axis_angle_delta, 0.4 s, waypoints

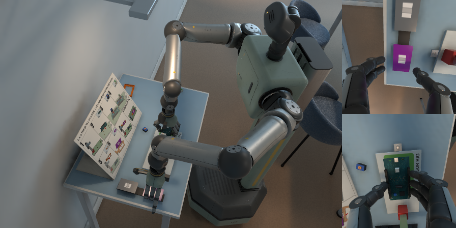R 466 19 844, -2 -2 -100, -93 37 1, 47, tips 0 -33 144, 23 31 147, 0 31 146, -23 32 146. L 552 318 846, 2 5 -100, -37 -93 -6, 62, tips 0 41 145, 23 -39 147, 0 -39 147, -23 -103 129. Base. Camera 641 858 2037, -14 -62 -78, -99 13 7

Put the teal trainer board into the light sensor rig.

right position: 0.1 0.9 -0.9; rotation: 0.72 -0.70 -0.02 0.3; gripper: 3.3; thumb: 0.0 3.4 -1.3; index: 0.0 -2.0 -0.5; middle: 0.0 -2.0 -0.5; ring: 0.0 -1.8 -0.5
left position: 0.0 -0.1 0.1; rotation: 0.98 0.19 -0.10 0.1; gripper: 6.1; thumb: 0.0 0.0 0.0; index: 0.0 0.0 0.0; middle: 0.0 0.0 0.0; ring: 0.0 0.0 0.0
base: 0.0 0.0 0.0
